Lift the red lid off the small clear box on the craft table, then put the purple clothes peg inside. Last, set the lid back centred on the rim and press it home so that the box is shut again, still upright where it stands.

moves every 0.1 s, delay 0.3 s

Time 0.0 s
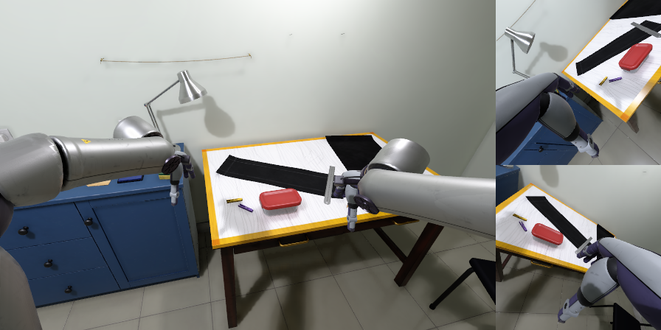C533 R563610367500600501512499599106t516488636i528615637m505616638r482616634 L448609388499600500488500401106t517512636i528385637m506384638r482384634

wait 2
Rr501490502
Rr504459498
Rr506431479
Rr505433459
Rr503461465
Rr501484475
Rr500495488
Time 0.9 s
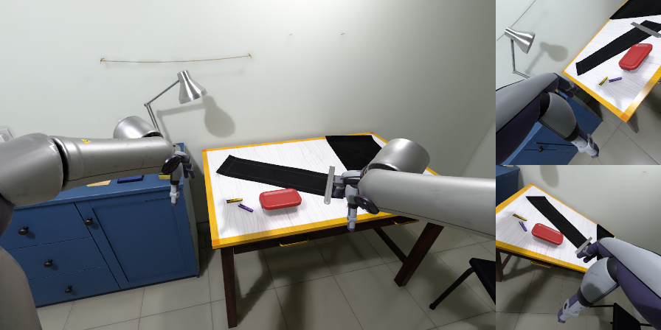C533 R563610367500600501512499599106t516488636i528615637m505616638r486573631 L448609388499600500488500401106t517512636i528385637m506384638r482384634

Rr500497492
L508504505500499499500
L521510512500498497500
L532517519500496495500
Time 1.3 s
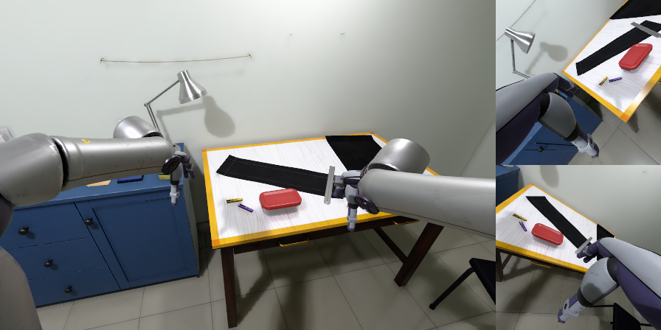C533 R563610367500600501512499599106t517488636i528615637m506616638r489532592 L448609388499600500488500401106t517512636i528385637m505384638r482384634

L538520523501495493500
L543521525501495492500
L542521524501495493500
L542522525501495493500
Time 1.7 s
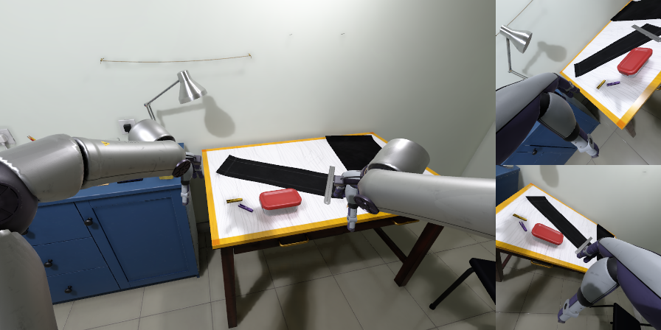C533 R563610367500600501512499599106t516488636i528615637m505616638r489531588 L456613392503600500492500400106t517512636i528385637m505384638r482384634

L543522525502495493500
L542521525502495493500
L543522525502495492500
L542521525502495492500
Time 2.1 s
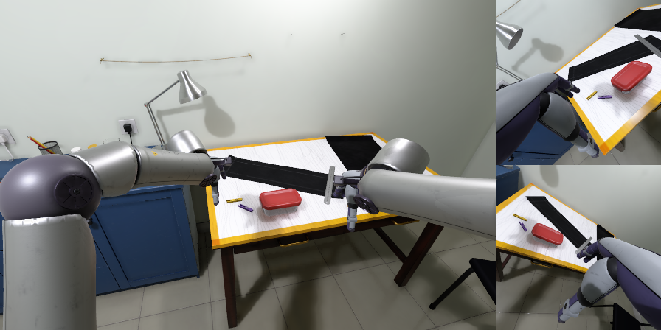C533 R563610367500600501512499599106t516488636i528615637m505616638r489531588 L475622403514599501500501400106t517512636i528385637m505384638r482384634

L542521526502495493500
L542521526502495493500
L542522525502495493500
L542521525503495493500
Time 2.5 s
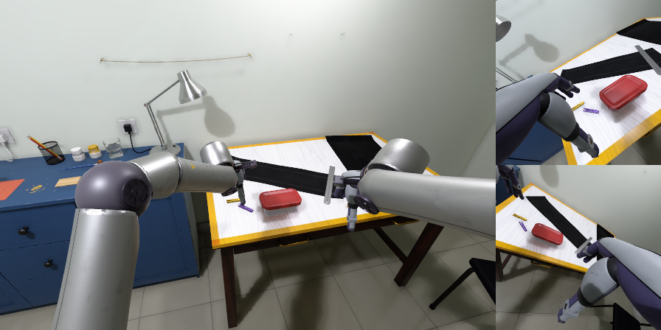C533 R563610367500600501512499599106t516488636i528615637m506616638r489531588 L494632414524597505508504400106t517512636i528385637m505384638r482384634

L542521526503495493500
L539519524503496494500
L532515520503496495500
L520510514
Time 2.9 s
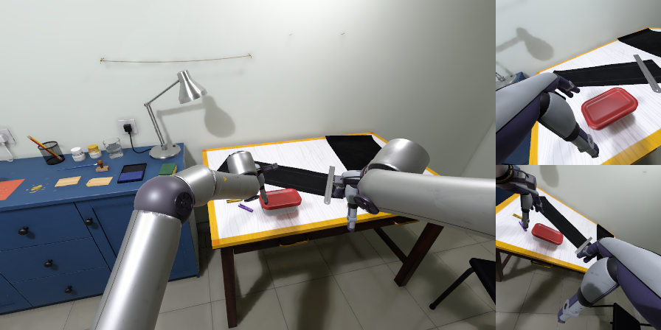C533 R563610367500600501512499599106t516488636i528615637m506616638r489531588 L512641425533594510515505401106t517512636i528385637m506384638r482384634

L508504506501499499500
hold
hold
hold
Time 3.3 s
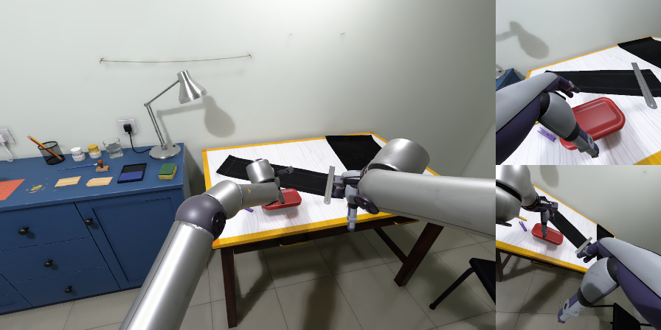C533 R563610367500600501512499599106t516488636i528615637m506616638r489531588 L526648433539591514521506402106t517512636i528385637m506384638r482384634

hold
L498516504
L496531506
L497536505
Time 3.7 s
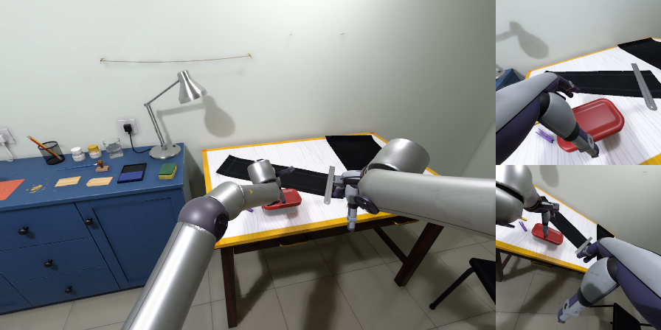C533 R563610367500600501512499599106t516488636i528615637m505616638r489531588 L527648434540591515521507403106t517512636i528385637m506384638r482384634

L499528502500500499500
L500517500
hold
L501501500
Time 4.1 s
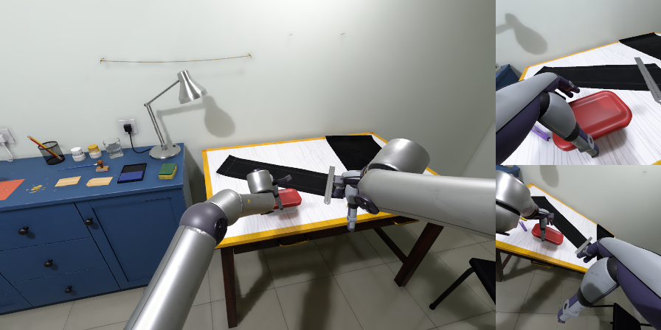C533 R563610367500600501512499599106t516488636i528615637m505616638r489531588 L526659436540591515521507402106t517512636i528385637m505384638r482384634

hold
Lt500498501i500503501m500503500r500503500
Lt500495501i500505501m500505500r500505500
Lt500496501m500505500r500505500
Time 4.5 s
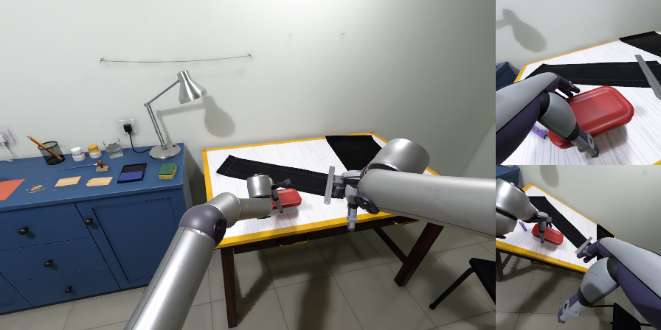C533 R563610367500600501512499599106t516488636i528615637m505616638r489531588 L526662436540590515521507402106t517512636i528385637m506384638r482384634

Lt500493500i500504500m500505500r500505500
Li500504500m500505500r500505500
Lt500495500i500504500m500505500r500505500
Lt500501500i500499500m500505500r500505500
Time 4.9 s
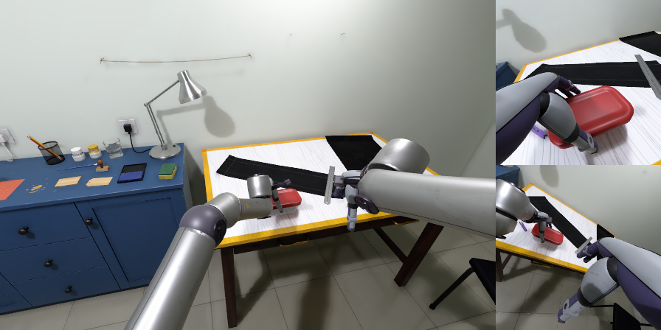C533 R563610367500600501512499599106t516488636i528615637m506616638r489531588 L526662436540590515521507402102t517508637i528390638m506389638r483389634

Lt500490501i500504501m500502500r500504500
Lt501471501i499514502m500506500
Lt502454497i498524502m500511500r500506501
Lt502450495i498527501m500514499r501508501
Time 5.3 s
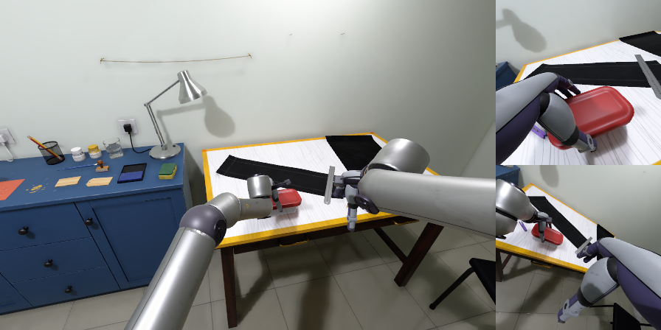C533 R563610367500600501512499599106t516488636i528615637m505616638r489531588 L526662436540590515521507402097t517506636i528391638m505394638r483395634

Li498528501m500515500
hold
Lm500515499
Li498528501
R501503501499500501500 L500497499500501500500
R505516507496503505500 L500487497499504500500
R508529513492505508500 L500477494499507500500
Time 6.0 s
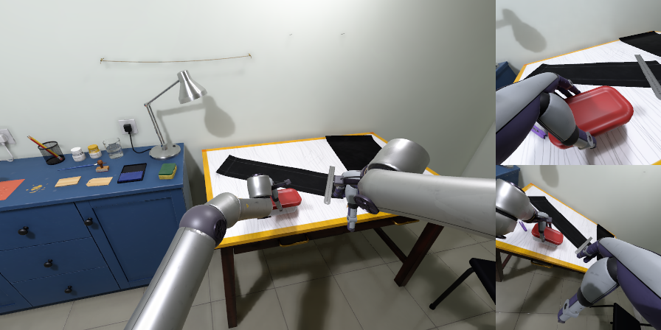C533 R563610367500600501512499599106t516488636i528615637m506616638r489531588 L526662436540590515521507402092t517501637i528393638m505394638r483395634

R508532515491505510500 L501482490500511500500
R505530514492504510500 L501492487500514500500
R504527512494503509500 L501500486500514500500
R502530513494504511500 L502501485501515501500
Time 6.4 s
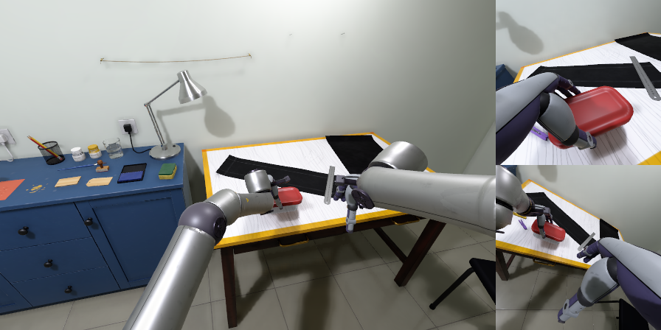C533 R565616370493600495515506599106t516488636i528615637m505616638r489531588 L526657434541590512516506401092t517502637i528393638m506394638r483395634

R499540518493505516500 L502505482501516502500
R496548522494504520500 L503510482501515501500
R492550526496504523500 L502516489501510500500t500451494
R489546528500504525500 L500516496499505499500
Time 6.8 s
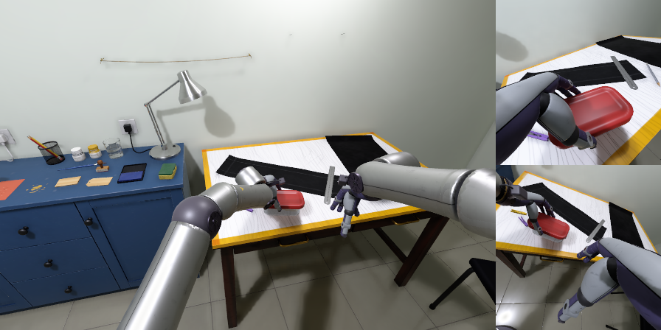C533 R566629375476596485519520596106t516488636i528615637m506616638r489531588 L526656428542590503494507400092t517502637i528393638m505394638r483395634

R488543532504505526500 L500510500
R490538534508505526500
R493532536511506525500
R497527537515507524500
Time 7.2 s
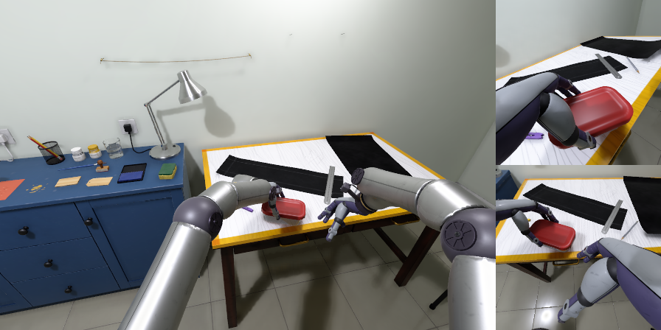C533 R561650386446582481515532594106t517488636i528615637m505616638r489531588 L527662423543590497479507403091t516501637i528393638m505394638r483395634

R502521536518508522500
R507517533519509520500
R509510527517509516500 L500500499
R510506519513508511500
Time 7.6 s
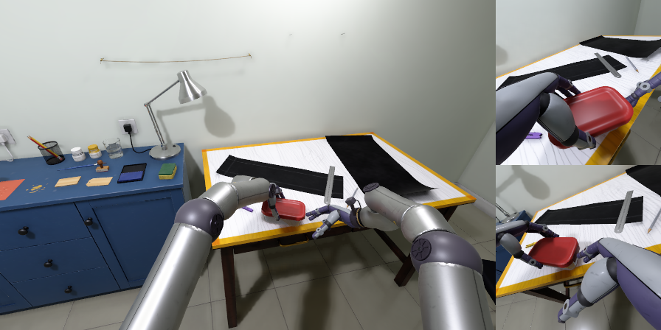C533 R557663402419558497512522597106t517488636i528615637m505616638r489531588 L527662423543590497478507403091t516501637i528393638m505394638r483394634

R506502510507505506500
hold
hold
R500500500500500500500
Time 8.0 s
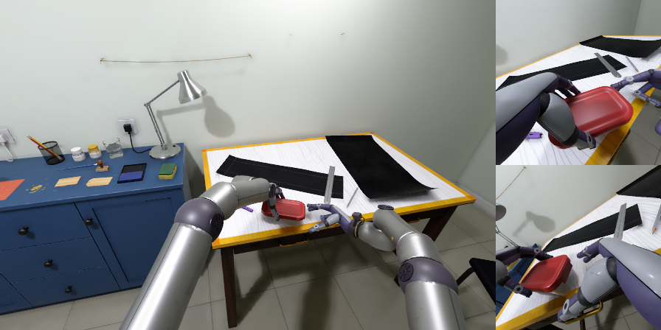C533 R560667415409537518520502598106t517488636i528615637m505616638r489531588 L527662423543590497478507403091t516501637i528393638m505394638r483394634

hold
hold
R488502503
R477504507
R473505508
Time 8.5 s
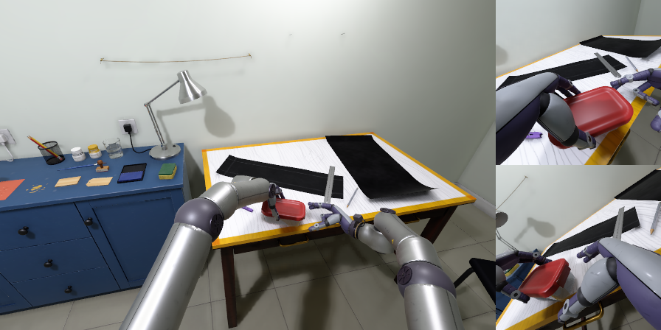C533 R560667416408534520522500598106t517488636i528615637m506616638r489531588 L528662423543590497478507403092t516501637i528393638m506394638r483394634

R475504507500501500500
R476504506
R480504505
R488502503
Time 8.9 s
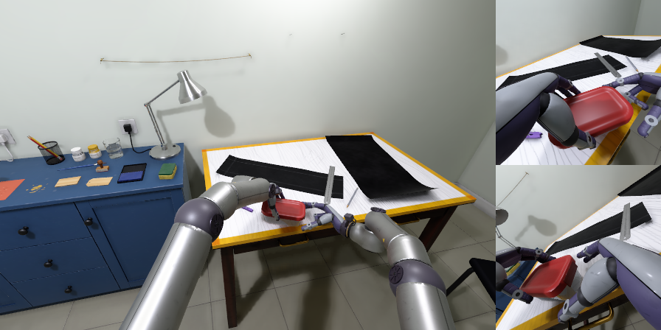C533 R553669418408534520522500598106t517488636i528615637m505616638r489531588 L528662423543590497478507403092t516501637i528393638m506394638r483394634

hold
Lt502451494i498528500
hold
Rt500503501i500498501m500497500
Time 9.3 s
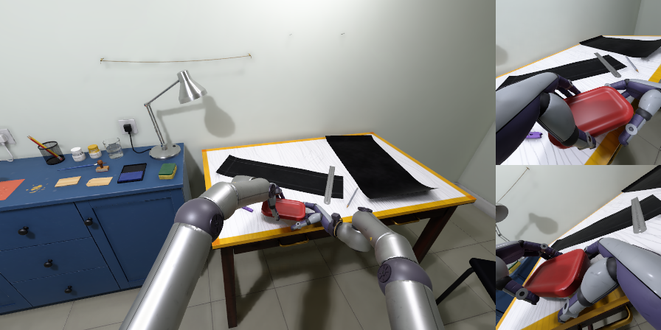C533 R544670420408534521522500597106t517488636i528615637m506616638r489531588 L528662423543590497478507403092t516501637i528393638m505394638r483394634

Rt500505501i500495501m500495500
Rm500495500
Rt500506500i500496500m500495500
Rt500505500i500496500m500495500
Rt500505500i500496500m500495500
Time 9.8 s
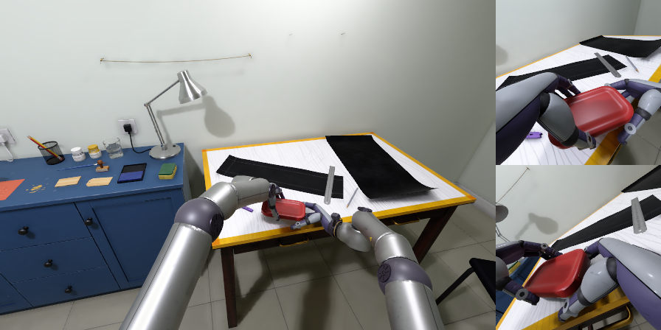C533 R545670420408534521522500597106t517490636i528612638m506613638r489531588 L528662423543590497478507403091t516502637i528394638m506394638r483394634

Rt500505500i500496500m500495500
Rt500505500i500497500m500495500
Rt500505500i500497500m500495500
Rt500505500i500497500m500495500
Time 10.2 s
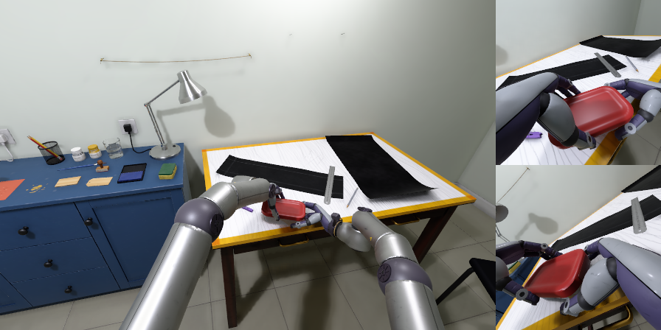C533 R545670420408534521522500597093t517497637i528606638m506607638r489531588 L528662423543590497478507403091t516502637i528394638m506394638r483394634

Rt500505500i500497500m500495500
Rt500505500i500497500m500495500
Rt499500500i500497500m500495500
R500500500t500499500i500497500m500495500
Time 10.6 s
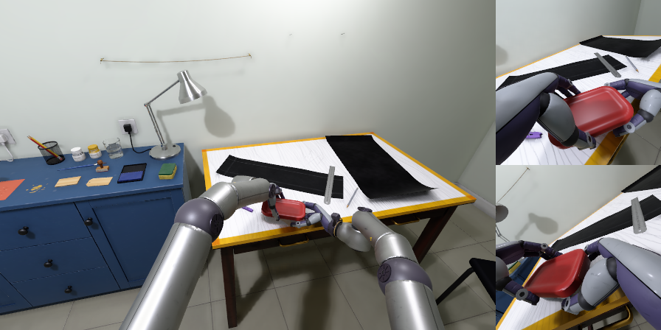C533 R545670420408534521522500597082t517503637i527602638m505601638r489531588 L528662423543590497478507403091t516502637i528394638m506394638r483394634

Ri500497500m500499500
Ri500497500m500501500
Ri500497500
Ri500497500
Rt500501500i500501500m500499500
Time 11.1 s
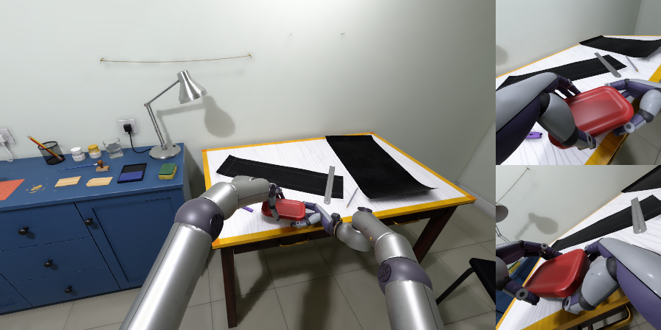C533 R545670420408534521522500597076t517504637i527597638m506595638r489531588 L528662423543590497478507403091t516502637i528394638m505394638r483394634

Rt500518500i500493500m500491499r500499498
Rt502535496i499484499m500483497r500498495
Rt503546491i498477498m500477494
Rr500499495
Rt503546490i498475497m500475494r500499495
Rr500499495
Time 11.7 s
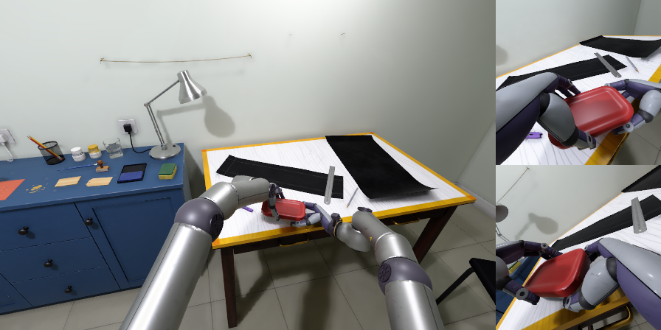C533 R545670420408534521522500597071t517508637i527595638m506594638r489529585 L528662423543590497478507403091t516501637i528394638m506394638r483394634

Rr500499495
Rr500499495
Rr500499495 L500499500t503452494i498527501r500507501
Rr500500495 L500494500
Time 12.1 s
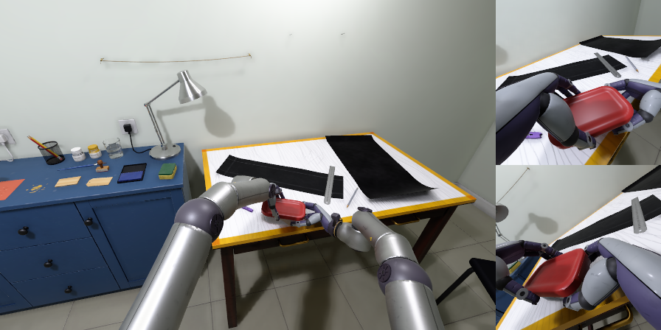C533 R545670420408534521522500598070t517508637i526595638m505594638r489528579 L528662423543590497478507403091t516502637i528394638m506394638r483394634

L500489500
L499485500
L499482501
L499474501t503452495i498528501m500516499r500508501
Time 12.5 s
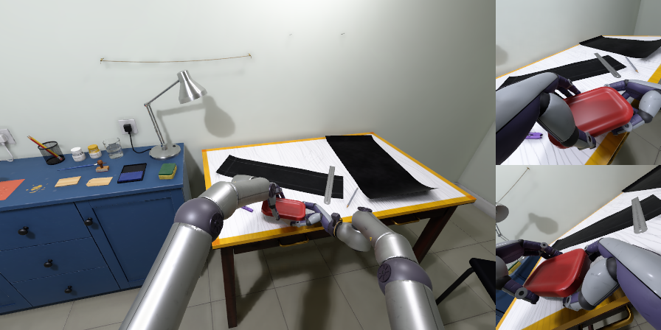C533 R544670420408534521522500598070t517508637i526595638m506593638r489527572 L528661423543590497478507403091t516501637i528393638m506394638r483394634

L499469501
L498476502
L499493500
hold
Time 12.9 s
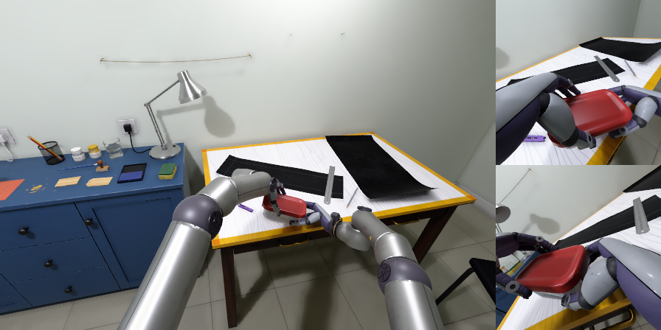C533 R544670420408534520522500598069t519507637i526594638m506592638r489528572 L528653423543590497478507403091t517501637i528393638m506394638r483394634

hold
Rt501547489i498477497m500477494r500500499
hold
L500501500
hold
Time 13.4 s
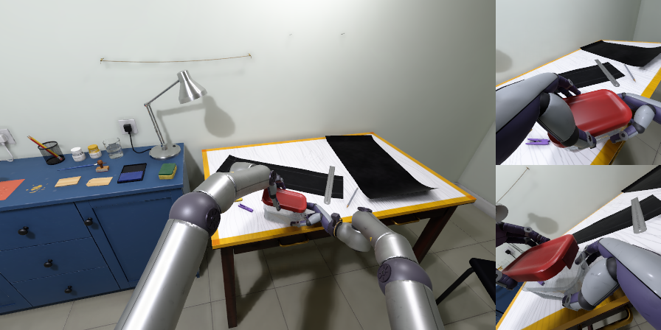C533 R545670420408534521522500597069t518507637i526594638m506593638r489528571 L527650423543590497478507403091t517501637i528393638m505394638r483394634

hold
hold
Rt500524498i499488500m500488498 L494491498500500498500
Rt501500500i500499500m500499500 L485484495500500496500
Rt500499500i500501500m500501500 L471488489501498494500
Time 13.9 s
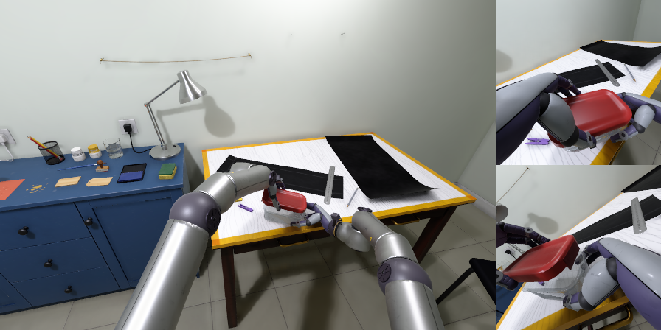C533 R545670420408534521522500597069t517508637i526594638m505593638r489528571 L527650423543590497478507403091t517501637i528393638m506394638r483394634

Rt500499500i500502500m500502500 L460498483503495493500t501452494i499529501r500507500
Rt500499500i500502500m500502500 L454502481505491494500i499529501r500507500
Rt500499500i500503500m500503500 L455503481505489497500t501452495i499529501r500507500
Rt500493500i501508500m500508500r500501507 L462502483504489499500i499528501r500508501
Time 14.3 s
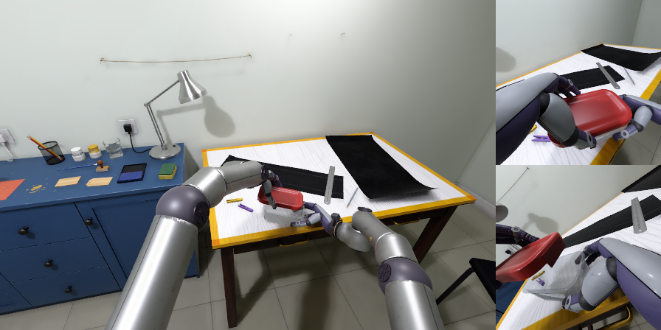C533 R545670420408534521522500597073t517505637i526595638m506594638r489528571 L521646420548588498480509402091t517501637i528393638m506394638r483394634

Rt500490500i501512500m500512500r500501510 L468502486503490501500i499528501r500508501
R502500499t500488499i501511500m500516499r500502510 L470504487502490502500i499529501r500508501
R513498497t500489499i501507500m500513500r500502510 L465506485500488504500i499529501r500508501
R527495494t500494499i501507499r500502507 L462509484499487505500i499528501r500508501
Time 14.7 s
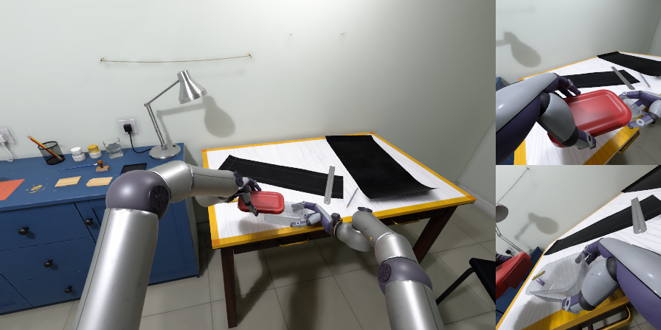C533 R545670420408534521522500597081t516502637i527600638m505599638r489528572 L503646413552584512496517402091t517501637i528393638m505394638r483394634

R534493491r500501505 L470519487497490505500i499528501r500508501
R535490487 L481530491495492505500i499528501r500508501
R527480478 L492535496494495505500i499528501r500507501
R516469468r500500501 L498536499494498504500i499528501r500507501
